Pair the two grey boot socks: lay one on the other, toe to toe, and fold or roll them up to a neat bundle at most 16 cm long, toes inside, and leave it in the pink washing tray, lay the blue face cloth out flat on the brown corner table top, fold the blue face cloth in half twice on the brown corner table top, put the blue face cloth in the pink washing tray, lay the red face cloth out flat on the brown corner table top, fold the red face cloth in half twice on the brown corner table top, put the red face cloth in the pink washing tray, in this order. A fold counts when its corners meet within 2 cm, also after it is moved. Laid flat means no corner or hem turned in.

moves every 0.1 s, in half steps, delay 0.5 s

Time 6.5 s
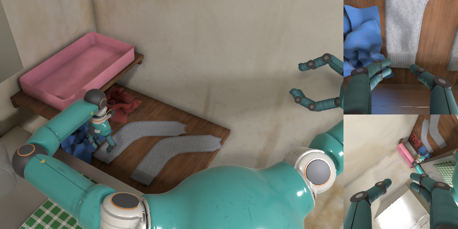C543 R572614402430534563489581443040t500471645i512528647m488528647e652633416 L441744464498600501583502445039t500529645i512472646m488472646e410681395

R436560555469500442500e419476523
R444564557465504444500e417484524
R450568559463510447500e420490520
R456570562460516451500e426492515
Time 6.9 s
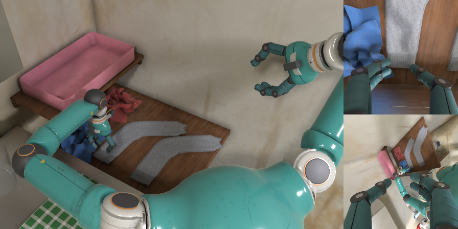C543 R551623418453574548538566436040t500471645i512528647m488528647e624618433 L441744464498600501583502445039t500529645i512472646m488472646e410681395

R463574570458524456500e428502518
R466578580458530464500e431514524
R469584587459534470500e434520524
R474586591466536480500e443526526
